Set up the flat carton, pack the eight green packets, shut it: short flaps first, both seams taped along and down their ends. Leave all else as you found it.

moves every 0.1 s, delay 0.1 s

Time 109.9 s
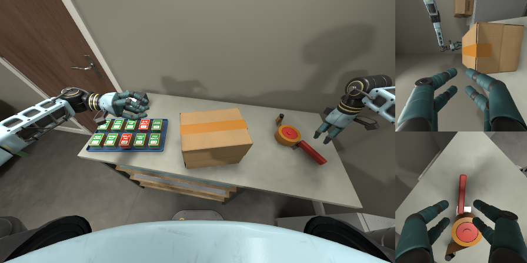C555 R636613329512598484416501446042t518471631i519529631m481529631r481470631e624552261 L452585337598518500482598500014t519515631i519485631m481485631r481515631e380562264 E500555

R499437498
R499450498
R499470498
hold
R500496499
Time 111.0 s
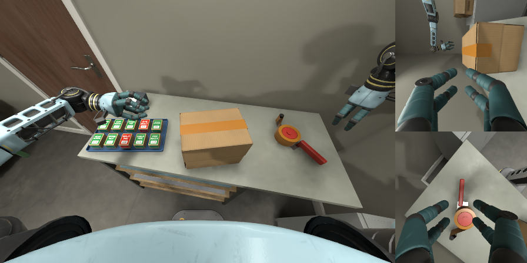C555 R635592329510598483416500446042t518471631i519529631m481529631r481470631e624548262 L452585337598518500482598500014t519515631i519485631m481485631r481515631e379562264 E500555

R439519521506501519500
R416523523507503528500e494517512
R395522522506505536500e493525512
R381517516503509543500e492532511
R375507508498513549500e491537508
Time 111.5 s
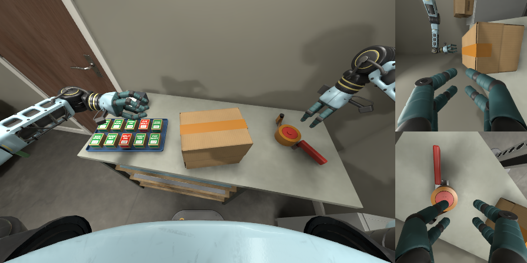C555 R603600338477597491418475448042t518471631i519529631m481529631r481470631e622555267 L452584337598518500482598500014t519515631i519485631m481485631r481515631e379562263 E500555

R379494500492517553500e491540503
R393480495486519555500e491541498
R412469492482520553500e491541493
R435464492480519549500e492539488
R456464494480516542500e492534487
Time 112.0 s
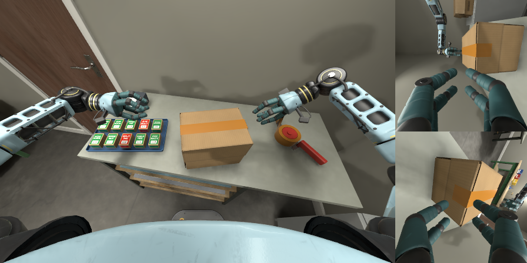C555 R556595338417555494448418475042t518471631i519529631m481529631r481470631e618571266 L452585337598518500482598500014t519515631i519485631m481485631r481515631e380562263 E500555

R474469496482513534500e494527487
R486477498487509524500e495519491
R494486498492505514500e497512495
hold
R499497499
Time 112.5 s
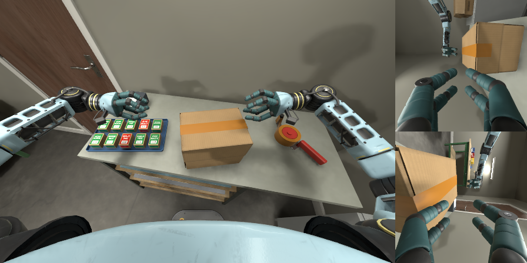C555 R546584337402519500481402499042t518471631i519529631m481529631r481470631e617578262 L452584337598518500482598500014t519515631i519485631m481485631r481515631e380562263 E500555

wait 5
R501500499
hold
hold
hold
R512503498500498500500t500506500i500493500m500493500r500507500 L514501490500498500500
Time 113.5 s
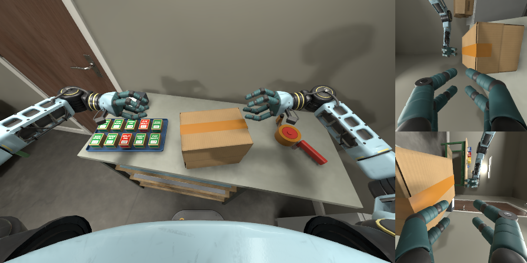C555 R546583337402518500482402500042t518471631i519529631m481529631r481470631e617578262 L452584337598518500482598500014t519515631i519485631m481485631r481515631e380562263 E500555

R523506497500495500500t500511500i500489500m500489500r500511500 L528503481500495499500
R534509496500493500500t500511500i500488500m500489500r500511500 L541506473500492499500
R537512496500492500500t500505500i500496500m500495500r500505500 L545509469500492500500
R533521497500492500500t500508498i500487496m500487496r500513496 L540518472500493500500
R525531498500494500500t500503500i500496500m500496500r500504500 L531529479500495500500
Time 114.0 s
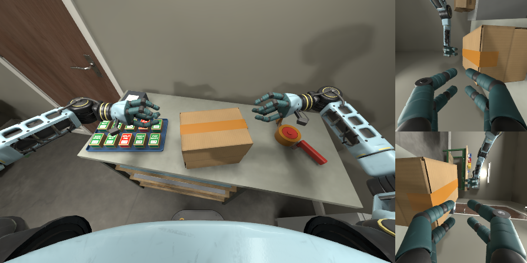C555 R557587337402517493483402499021t518481631i519519631m481519631r481481631e616578264 L465587329598517508483599499014t519515631i519485631m481485631r481515631e377561258 E500555

R513543498500496500500t500508497i500486495m500486495r500514495 L520543488
R502553498t500518491i500473485m500473485r500527485 L512553494500498500500
R494559498t500503500i500495499m500496499r500504499 L509559497
R490559497t500508498i500488495m500488495r500512495 L510559499
R485553496t500493505i500512506m500510505r500491505 L514553500
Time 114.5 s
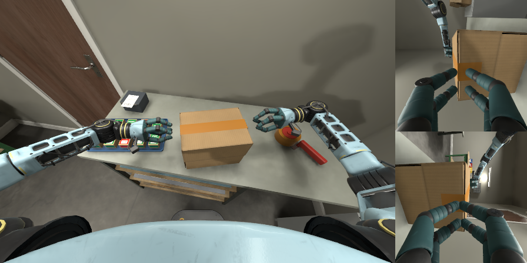C555 R561607336402517488483401498000t518491628i519504626m481506627r481494627e611583267 L473607325598517512484599498014t519515631i519485631m481485631r481515631e379568259 E500555

R481544496t500494503r500491504 L518544500
R480528496i500511504 L520529500e514517514
R482514496 L518515500
R488505497 L512504500
hold
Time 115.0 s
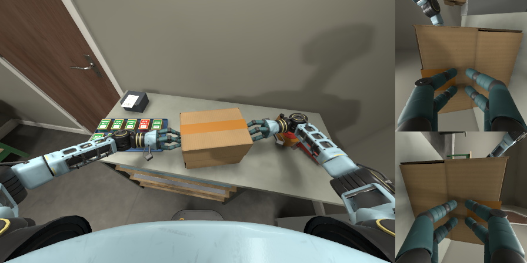C555 R554621335402517488483401498013t518485631i519514631m481514631r481485631e606589268 L480621326598517512484599498013t519515631i519486631m481486630r481515631e385577264 E500555

Lm500499501
R495500499i500502501
Li500498502
Lm500498502
R494495499503499500500i500503502 L504495500503501500500
R494485499508498502500m500502502 L504485500508502500500i500497502
R493477499516497504500 L503477501517503500500m500496502
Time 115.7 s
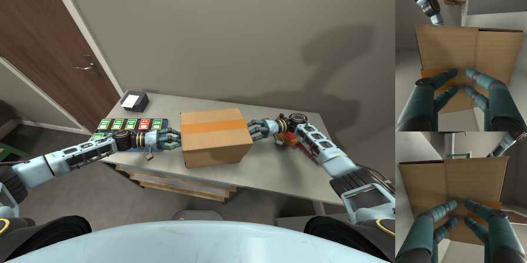C555 R554621335402517488484401496011t518485631i519512630m481512630r481485631e606589268 L480620326598516512484599500012t519515631i519488630m481488630r481515631e385577264 E500555

R493474499525497507500i500506503m500506503 L501473500525504499500
R492476499531496509500i500507503m500508503 L500476500532504499500i500494502m500492503
R491480499534496510500i500508503m500509503 L500480500535504498500i500493502
R491485500535496510500i500508503m500510503 L500484501536504498500i500493502m500490503
R491489500536496510500m500510503 L501489501537504498500i500493502
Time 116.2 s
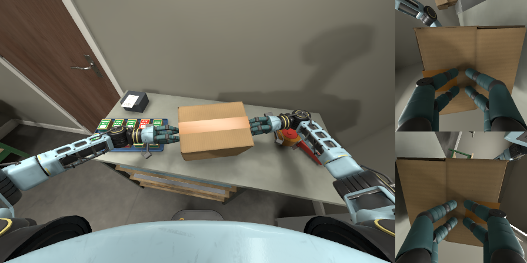C555 R553612336401511489493407464012t518485631i519513631m481511630r481485631e607590267 L479612327599511513485593534012t519515631i519487631m481489630r481515631e384576262 E500555

R491494500536497510500i500507502m500510503 L501494501537504498500i500493502m500489503
R490498500536498510500m500510503 L502498501537503499500
R490502500536499509500m500509503 L502502500537502499500m500490503
R489506499536499508500m500508503 L502505501537501500500
R489510500536500506500 L502510501537501501500m500492503
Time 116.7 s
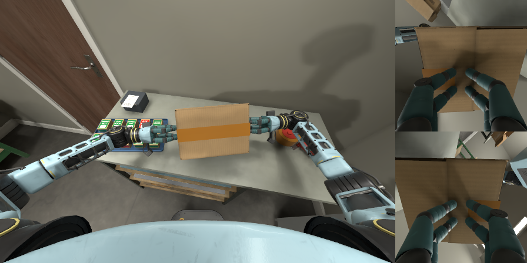C555 R551610336401502489508441419016t518485631i519517631m481516631r481485631e602594268 L477610328599501512490559580016t519515631i519484631m481484631r481515631e386582260 E500555

R489515500536500505500 L502514501537500503500
R489519500536500504500i500503501 L502519501537500504500i500497501m500494503
R490523500537501504500t501500500i500502501m500505502 L502522501536499504500i500498501
R490517500537501504500m500504502 L502517501536500504500i500499501m500495502
R489504500537501504500t501499500i500501501 L502504501536499504500
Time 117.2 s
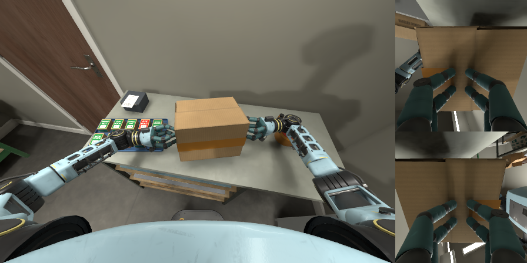C555 R549618337401500488512490401016t518485631i519518631m481517632r481485631e596597270 L475618329599499511489510599017t519515631i519482631m481483632r481515631e390589259 E500555

R490493500537500503500m500504502 L502493501537500506500i500500501m500496502
R490490500537500500500i500500501m500503502e497505495 L501489500536500508500
R491491500536500497500 L501491500535501510500i500501501m500496502
R492495500536499495500 L500494501535502512500i500501500m500497502
R492498500536498493500t499500500i500498499 L500497501534502514500i500502499
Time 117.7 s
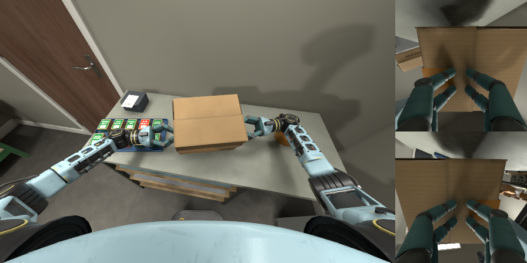C555 R547616337401505488513542410017t519485631i519517632m481517632r481485631e596598269 L473616329599504510493459591016t519515631i519483632m481483632r481514631e390589257 E500555

R493501500536497492500m500502501 L499500501533503516500m500498501
R493503500536496491500 L499503501533504517500m500500501r500502501
R494506500535495490500m500499500r500497502 L499505501533505517500m500501500r500504502
R494509500535493490500m500497499r500495503 L498508501532507517500m500503499r500507503
R495512501534492490500m500496499r500492504 L498511501532509517500m500504499r500509504
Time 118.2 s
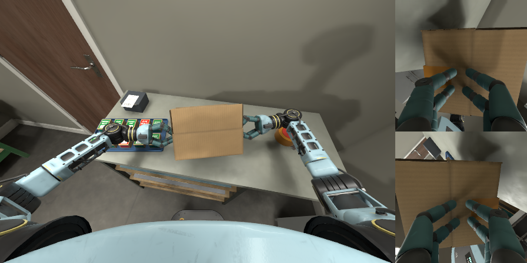C555 R546618338403522489524578443015t518485631i519516631m481519633r481492628e597597268 L472618330597521510511422561014t519515631i519485631m481481633r481509628e388586257 E500555

R495514501534490490500m500497498r500489505 L497514501531510517500m500504499r500511505
R494516501534489490500r500488505 L498517501531511517500m500503499r500512505
R494518500532489491500r500487505 L498518500529511516500r500513505
R494518500528490492500t501500501m500499500r500486505 L500518500526511514500r500514505e502499506
R495519499521492493500t501499501r500485505 L501518500519509511500r500515504
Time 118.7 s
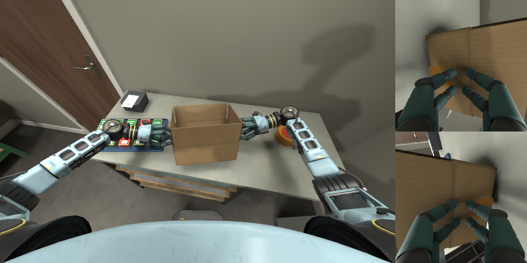C555 R545625339408538490539591485014t518486631i519516631m481516631r481491629e598597268 L470625331592538509535409523014t519515631i519485631m481485632r481510630e388585258 E500555

R495520499r500485504 L502519500r500515504
R495517499r500485504 L503516500505502503500
Rr500485504 L504511500r500515504
R494509499500499499500r500487503 Lr500513503
L506507500
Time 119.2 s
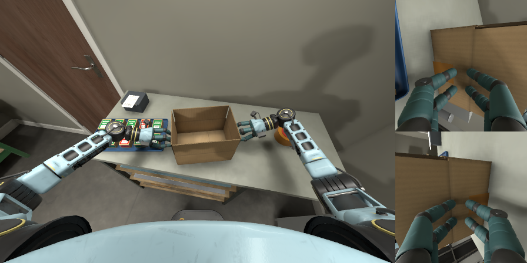C554 R545631340411544492544590505018t519482632i519516631m481515631r481484632e597598269 L468631332589544510544410504017t519518632i519485631m481485632r481517632e388586260 E500555

Rt500504500 Lt500496499r500509502
Rt500503499i500498499m500498499r500496501 Lt500495499
R494505499t500507498i500493498m500493498r500507498 L505504500t500496498i500502499m500502499r500507501
R503502500i500491497m500491497r500510497 L496501499t500502500i500496500m500496500r500509501
R515497501t500508498r500510497 L484496498t500513501i500484501m500484501r500516501
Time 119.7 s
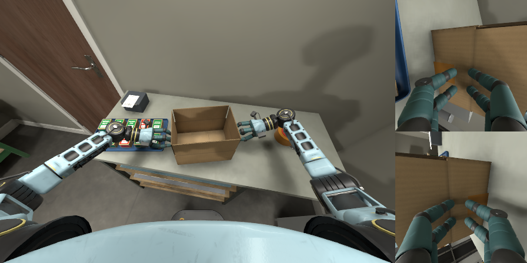C554 R545631340410544491543590506015t519481631i519513630m481512630r481484631e597598269 L468631332590543510543410504018t519520631i519485631m481486631r481519631e388586260 E500555

R530484503499500497500 L470482496499500502500t500518500i500476500m500475500r500520500
R541469503t500505499i500507502m500507502r500495501 L460467495500500502500t500517499i500478500r500516499
R545457502500500498500r500493502 L456458493500501502500m500486499
R544453501500500497500 L456454493500501503500
R539449502501500495500e515479507 L462449494499500505500
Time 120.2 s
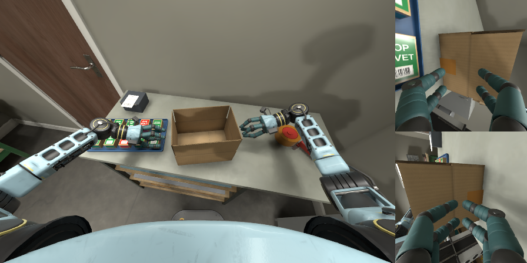C555 R557623340412546491546589505009t519486630i519512630m481511630r481488630e602593268 L457623330588546510546411505060t519539631i519463631m481463632r481539631e382578254 E500555

R531445503501500491500 L469445496498500508500
R525441502501500488500 L475440497498500512500
R521439501501500486500e518466509 L479439497498501514500
R517442500501500486500e518462509 L483442497499501514500
R514449500501499487500e516461509 L486449497499500513500
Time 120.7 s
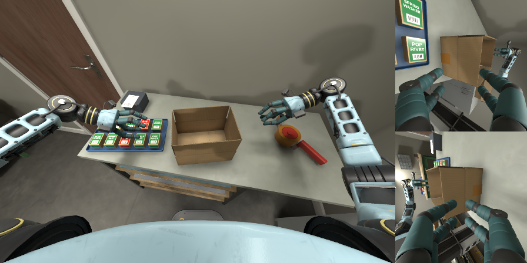C555 R571600342419557492557582506014t519485631i519515631m481514631r481485631e609583271 L443600328581557509557418506064t519540631i519460631m481460631r481540631e376562250 E500555

R510466500501500491500 L491466497
R505482499 L495482499
R502494499 L498494499
hold
hold
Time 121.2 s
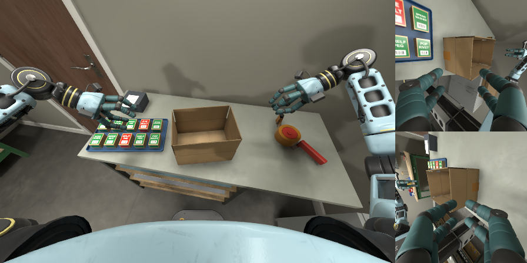C555 R575587342426567493567574507014t519485631i519515631m481514631r481485631e614572273 L439587328574566508566425507064t519540631i519460631m481460631r481540631e375557251 E500555

hold
hold
hold
L501500499
hold
hold
L501500499
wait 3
B501501495
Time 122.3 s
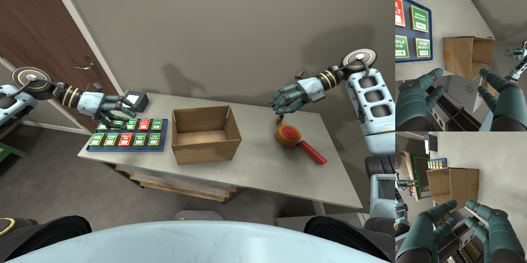C555 R575587342426567493567574507014t519485631i519515631m481514631r481485631e614572273 L439587328574566508566425507064t519540631i519460631m481460631r481540631e375557251 E500555

B505502481
B510503463
B513504452
B513504451
B510503461
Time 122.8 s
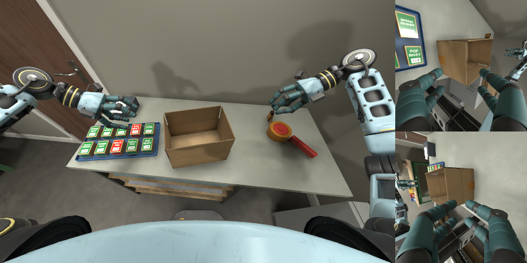C555 R575587343426567493567574507014t519485631i519515631m481515631r481485631e614572272 L439587329575566508566425507064t519540631i519460631m481460631r481540631e376558254 E500555

B505501479
hold
L499498495
hold
hold
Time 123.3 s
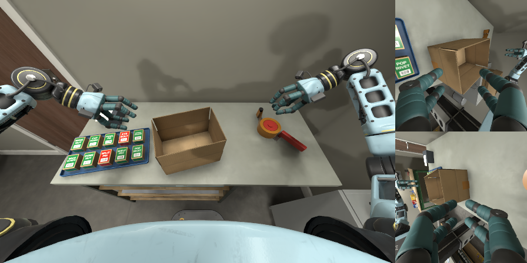C555 R575587342426567493567574507014t519485631i519515631m481515631r481485631e614572273 L439587328574566508566425507064t519540631i519460631m481460631r481540631e375557251 E500555

hold
hold
hold
hold
L499500498
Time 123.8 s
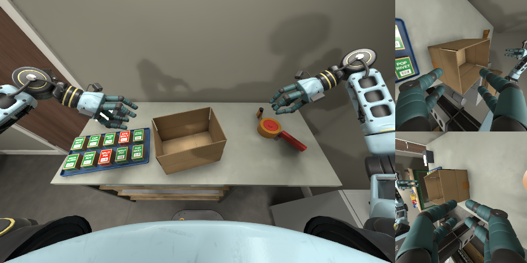C555 R575587342426567493567574507014t519485631i519515631m481515631r481485631e614572273 L439587328574566508566425507064t519540631i519460631m481460631r481540631e375557251 E500555

L494504502498497502500
L481513507494490505500e501506501
L462524512488481510500e501510498
L440536515482470515500e501513495
L418547513477459519500e502516495
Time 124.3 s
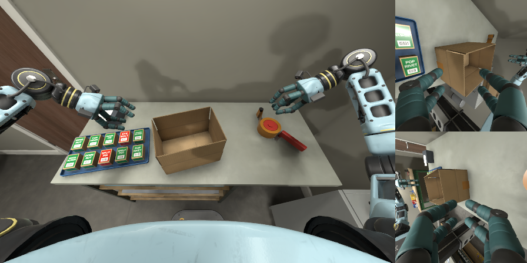C555 R575587342426567493567574507014t519485631i519515631m481515631r481485631e614572273 L431592331568572512569431523064t519540631i519460631m481460631r481540631e375559250 E500555

L397555506473449522500e502518490
L381559492470441524500e502519486
L374558475470436525500e501516484
L375551459471436526500e501514482
L387541448474441525500e501510482
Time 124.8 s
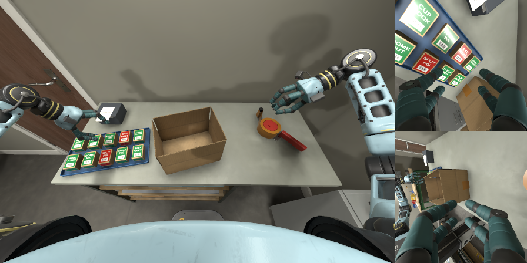C555 R575587342426567493567574507014t519485631i519515631m481515631r481485631e614572273 L386616330531594516538473588064t519540631i519460631m481460631r481540631e376566244 E500555

L407529447479450522500e501507484
L434519455485463517500e500503489
L461510471491478511500e500501493
hold
L495500494
